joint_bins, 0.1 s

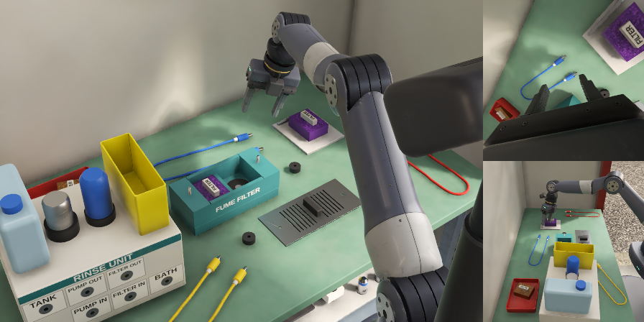R joints 26 60 38 15 74 8, 678 -240 118, 24 16 -96, -57 -78 -27, 62. Torso joints 424. Base. Camera -229 624 1037, 57 -50 -65, -67 -75 0

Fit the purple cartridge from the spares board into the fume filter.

132 130 124 124 130 112 144 128 128 128 128
